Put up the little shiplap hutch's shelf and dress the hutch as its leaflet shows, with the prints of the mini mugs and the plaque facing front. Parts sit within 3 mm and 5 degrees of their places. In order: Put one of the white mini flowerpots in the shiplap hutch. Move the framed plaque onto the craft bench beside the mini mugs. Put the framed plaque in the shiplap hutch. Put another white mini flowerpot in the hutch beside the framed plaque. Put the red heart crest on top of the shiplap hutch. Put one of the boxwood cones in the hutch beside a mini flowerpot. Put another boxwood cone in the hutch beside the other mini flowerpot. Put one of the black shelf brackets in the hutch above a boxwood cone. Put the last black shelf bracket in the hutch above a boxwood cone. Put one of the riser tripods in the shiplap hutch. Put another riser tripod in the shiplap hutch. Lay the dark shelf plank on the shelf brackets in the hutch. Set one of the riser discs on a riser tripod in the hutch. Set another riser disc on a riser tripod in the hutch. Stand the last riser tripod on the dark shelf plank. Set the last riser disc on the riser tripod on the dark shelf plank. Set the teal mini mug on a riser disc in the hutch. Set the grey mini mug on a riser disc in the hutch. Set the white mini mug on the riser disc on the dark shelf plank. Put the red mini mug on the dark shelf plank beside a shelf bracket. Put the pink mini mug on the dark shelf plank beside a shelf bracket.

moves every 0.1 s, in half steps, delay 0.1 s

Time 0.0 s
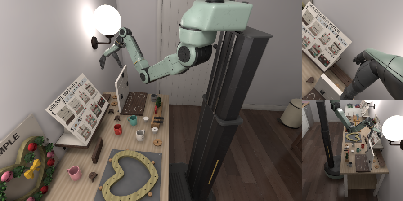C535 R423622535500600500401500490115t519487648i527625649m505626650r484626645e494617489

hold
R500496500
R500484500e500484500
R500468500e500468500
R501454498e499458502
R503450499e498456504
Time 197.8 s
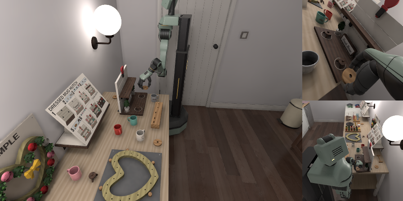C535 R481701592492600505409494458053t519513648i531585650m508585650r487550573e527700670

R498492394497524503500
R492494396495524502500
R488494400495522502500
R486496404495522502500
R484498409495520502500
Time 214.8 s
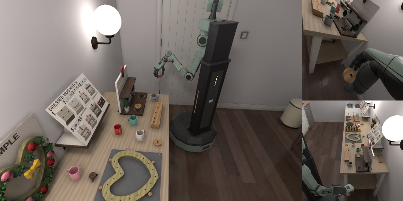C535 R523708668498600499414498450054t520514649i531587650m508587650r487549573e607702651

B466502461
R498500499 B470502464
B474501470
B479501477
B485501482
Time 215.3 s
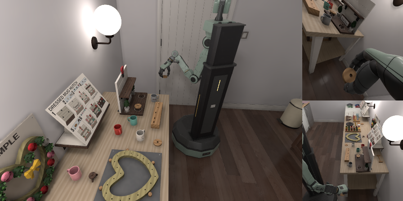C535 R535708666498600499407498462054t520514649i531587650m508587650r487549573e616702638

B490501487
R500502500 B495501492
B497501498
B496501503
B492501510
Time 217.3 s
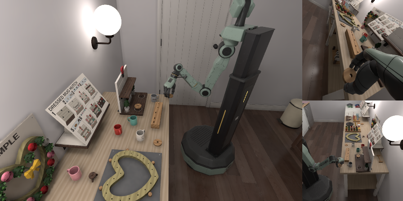C535 R541708563499600499434499425054t520514649i531587650m508587650r487549573e626702574

B448495567
R501500503 B448495566
B449495565
B450496562
B452496559
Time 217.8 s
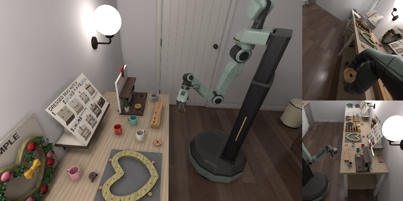C535 R565708510499600499457499410054t520514649i531587650m508587650r487549573e642702544

B454496559
B456496556
B458497551
B461497547
R498500504498500499500 B464497545
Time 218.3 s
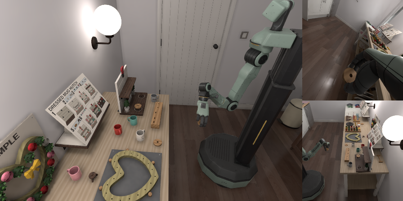C535 R596708472499600499479499402054t520514649i531587650m508587650r487549573e664702523

B468497540
B472498534
B475498527
B479498522
B483499517
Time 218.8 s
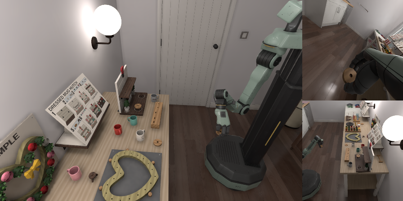C535 R624708449500600498497498400054t520514649i531587650m508587650r487549573e683702510

R497500501 B488499512
B493499508
B497499504
B499499509
B500499522
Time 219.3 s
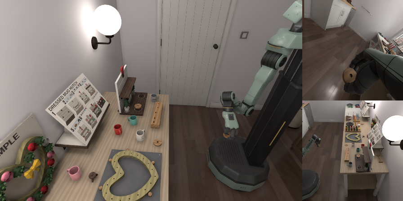C535 R631708445500600498500498400054t520514649i531587650m508587650r487549573e687702508

B501499536
B501499540
B500499535
B500499521
B502499508
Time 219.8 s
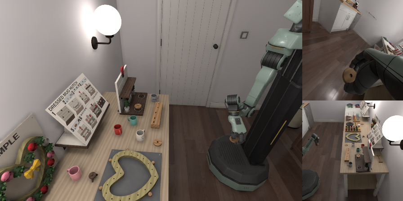C535 R639708435500600498511498401054t520514649i531587650m508587650r487549573e688702504

B506499505
B513499512
R497500501 B519499522
R498500499 B525500532
B531501540
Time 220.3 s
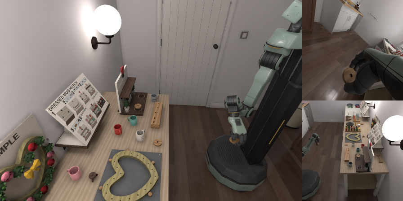C535 R636708433500600498514498401054t520514649i531587650m508587650r487549573e683702503

B537501546
B542502550
B547503555
B551503558
B555504560
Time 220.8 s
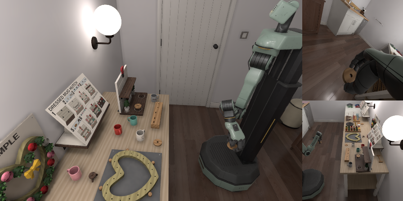C535 R627708419500600498530498405054t520514649i531587650m508587650r487549573e659702495

B558505563
B560505563
R501502498 B562505562
B564506562
B564506561
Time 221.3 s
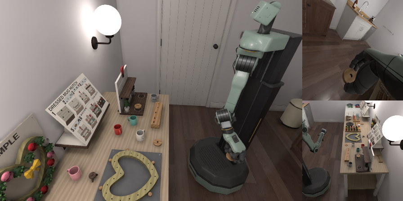C535 R619708400501600498549498413054t520514649i531587650m508587650r487549573e637702482

B563505558
B562505556
B561505555
B559505552
B555504548
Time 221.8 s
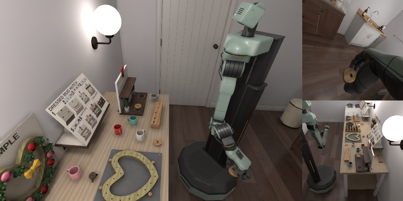C535 R615708376501600499568498427054t520514649i531587650m508587650r487549573e612702460

B551504544
B547504542
B543503537
R500498500 B538503531
B532502526
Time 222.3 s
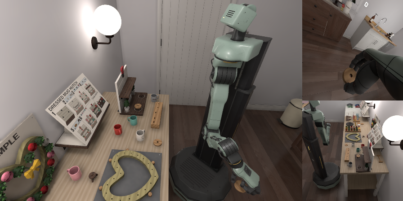C535 R614708354501600499581498442054t520514649i531587650m508587650r487549573e594702436

B526502519
R501500503 B520502514
R499500502 B514501508
B507501502
hold
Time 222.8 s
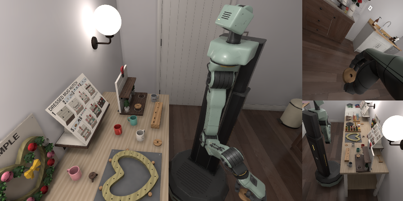C535 R615708346502600499585498448054t520514649i531587650m508587650r487549573e590702428

hold
hold
hold
R498500499
hold
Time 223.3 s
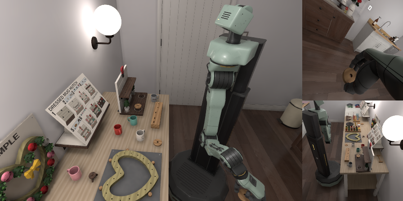C535 R614708346502600499585498448054t520514649i531587650m508587650r487549573e590702427

hold
hold
hold
R497500501500504500500 B500500500
R495500502500508500500
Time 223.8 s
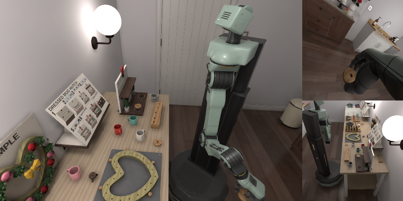C535 R614708346502600499585498448054t520514649i531587650m508587650r487549573e590702427

R489498504501512498500
R481498509503516499500
R462500516503524499500
R444500521503532499500
R428498529502536501500
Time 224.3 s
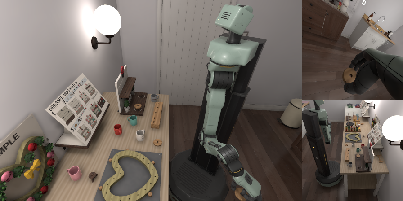C535 R608708349503600500575498433054t520514649i531587650m508587650r487549573e589703434

R415498536502536501500
R410498543503538499500
R407496546503538499500
R406496547504538502500
R407496546504538502500
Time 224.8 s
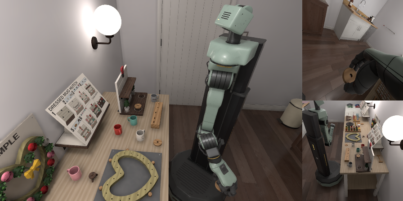C535 R583707360505600500546498411054t520514649i531587650m508587650r487549573e590704446

R410496543502536501500
R409494542502536501500
R409494542504538500500
R409496542504538500500
R410496543502538501500
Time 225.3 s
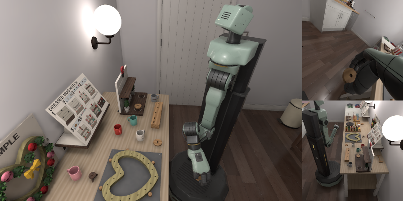C535 R558705372507600500511499401054t520514649i531587650m508587650r487549573e591704449

R411494545502538501500
R413494551504538502500
R416494554504538502500
R419494558501536503500
R423494564501536503500
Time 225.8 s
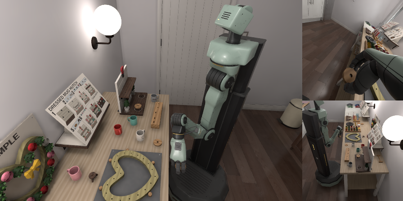C535 R537704385508600498478500402054t520514649i531587650m508587650r487549573e590704448

R427494570504538502500
R430494572504538502500
R437494577504538502500
R442494579504538502500
R445494583505538502500
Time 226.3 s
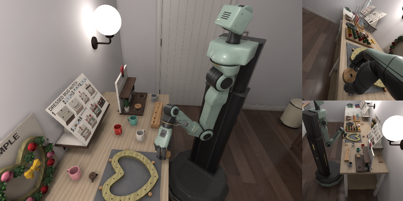C535 R515702406506600495442500419054t520514649i531587650m508587650r487549573e587704448

R450494587505538502500
R455494589505538502500
R461494592505538502500
R464496594508536501500
R467496597508536501500
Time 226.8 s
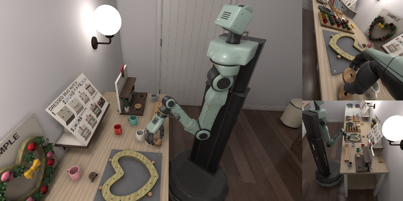C535 R503701431504600496416501445054t520514649i531587650m508587650r487549573e583704450

R471496597508538501500
R475496599508538501500
R479496600506538501500
R480496603506538501500
R480496603507536503500
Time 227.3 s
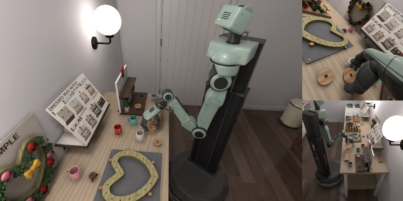C535 R496700459502600500402502479054t520514649i531587650m508587650r487549573e579704453

R480498603507536503500
R480498603505536502500
R477498604505536502500
R477498604505534502500
R478498602505534504500
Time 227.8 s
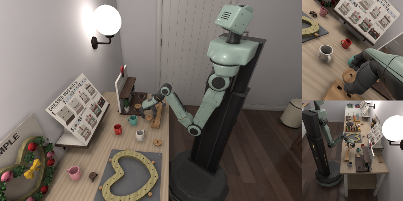C535 R490699488501600502401500513054t520514649i531587650m508587650r487549573e573702459

R480500603505534504500
R480500603505532504500
R477500604505532504500
R477500604505532504500
R480500603505532504500
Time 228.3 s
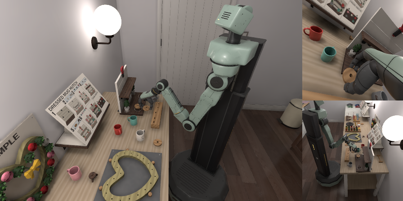C535 R484699517498600504410497544054t520514649i531587650m508587650r487549573e566699468

R483500596503528503500
R489500559504518502500
R495498520
hold
hold
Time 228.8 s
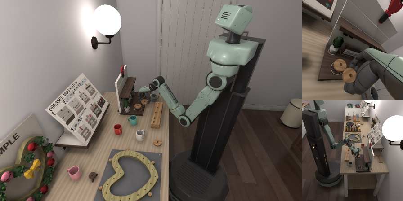C535 R482699533498600506419494558054t520514649i531587650m508587650r487549573e562697473

R491502544501512503500
R484502589501526503500
R481502605499532502500
R483502604499532502500
R484502603501534503500
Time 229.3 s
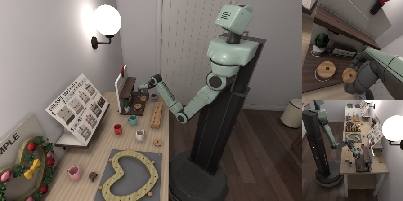C535 R478700551498600506431494573054t520514649i531587650m508587650r487549573e555692482

R482502602499536502500
R481504595497534501500
R483508580497534501500
R486508555498528499500
R490508533496520498500
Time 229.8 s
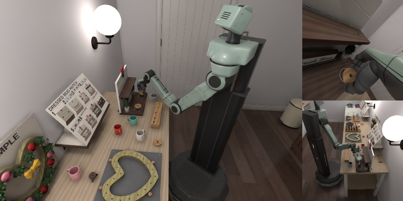C535 R474702575499600503456497590054t520514649i531587650m508587650r487549573e547683493

R493508516497512501500
R496510509500506500500
R498506504
R498502499500502500500
hold
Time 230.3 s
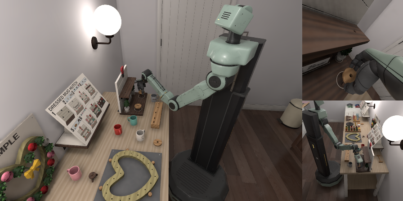C535 R473704580500600501466499594054t520514649i531587650m508587650r487549573e544679496

hold
R501502498
R499506497
R499508497
R501510498
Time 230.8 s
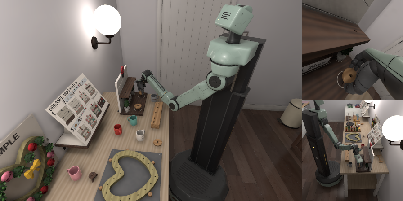C535 R472705579500600501466499594054t520514649i531587650m508587650r487549573e544680496

R500514500
R497514501
hold
hold
hold
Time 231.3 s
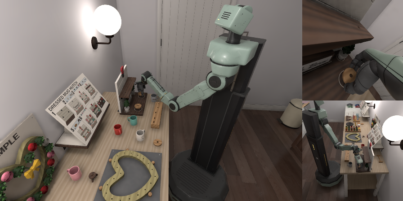C535 R472708579500600501466499594054t520514649i531587650m508587650r487549573e544680495

Rt500503500i500499500m500499500
Rt500499500i500499500m500499500
Ri500501500m500501500
Rt500499500i500501500
Rt500499500i500502500m500502500
Ri500502500m500502500
Rt500495500i500505500m500505500
Rt500493500i500512500m500512500r500499503
Rt500494500i500512500m500512500r500499505
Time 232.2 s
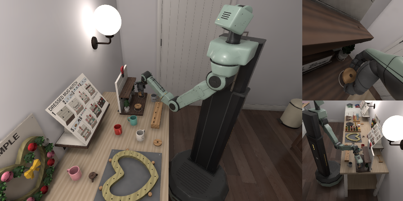C535 R472708579500600501466499594062t520510649i531591650m508592650r487549573e544680495

Rt500498500r500499505
Rt500501500r500500504
Rt500503500
R500496500t500500499i500503500m500503500
R500488500t500499500
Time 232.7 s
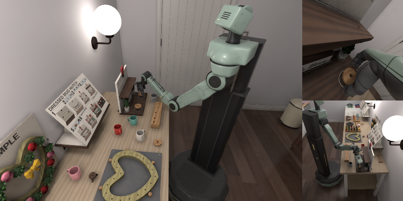C535 R472708579500600501466499594075t519507649i531602650m508602650r487548579e544680495

R500478500t500499500
R500472500
R500478500
R500490500
hold
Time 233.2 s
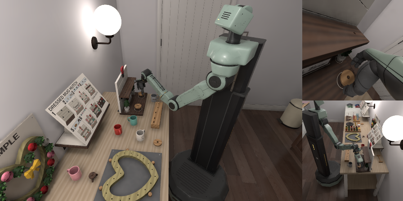C535 R472703579500600501466499594079t519507649i531605650m509605650r487549579e543679496

hold
R507490485t500503500i500497500m500498500
R513482466t500506500i500494500m500495500
R520480441t500509500i500491500m500491500
R525480421498496499500t500510500i500495500m500490500
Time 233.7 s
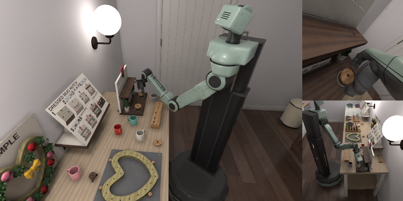C535 R473701576500600501466499594074t520509649i531602650m508603650r487549579e544681494

R525484406498486499500t500504500i500495500m500495500
R523488401497474501500t500503500i500496500m500496500
R520490397497468501500t500499500i500499500m500499500
R517490394497466501500t500503500i499499500m500497499r500500498
R514492392496468500500t500502500i500499500m500499500r500500501
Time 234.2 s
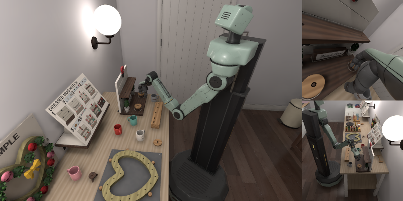C535 R480696547498600501448498585058t520517649i531594650m508593650r487549579e554693479

R509494392496470498500i500498500m500499500r500499500
R507494393496472498500t500503500i500497500m500498500r500500498
R504494394496472500500t500501500i500499500m499500500r500500501
R500494393496472500500m500501500r500500501
R497496391496472500500t500499500r500500502
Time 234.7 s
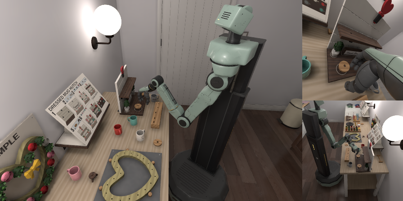C535 R482694518498600499427499568052t520520649i531592650m508592650r487548579e561698467

R492496391496474500500
R488496391496474500500
R484496394496474500500
R482498393496474500500
R478498393497474501500
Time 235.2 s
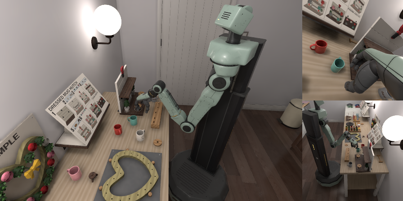C535 R479693488498600497412499548054t520520649i531592650m508593650r487548580e563700458

R475498394497474501500
R473498395496474500500
R468500396496476500500
R464500396496476500500
R463500398497474501500
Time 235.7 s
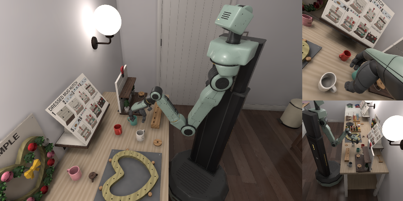C535 R473692462498600495404500528054t520520649i531592650m508593650r487548580e561700453

R459500400497474501500
R455502401496474500500
R452502402496474500500
R450502403497474501500
R446504405497474501500
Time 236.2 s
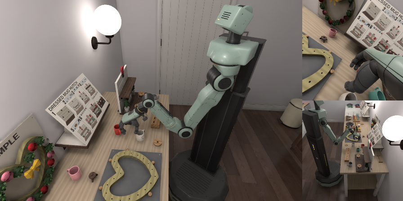C535 R460693431501600494400501501054t520520649i531592650m508593650r487548580e550695444

R444506406496472500500
R440508409495472502500
R439508411497472503500
R436510414497470501500
R433512415497470501500
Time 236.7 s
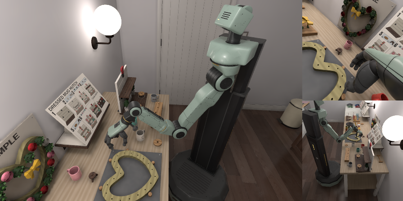C535 R446695408503600492403501477054t520520649i531592650m508593650r487548580e539690438

R432514418495470502500
R429516424495470502500
R432520432497476503500
R435524435497484503500
R440530444497492503500
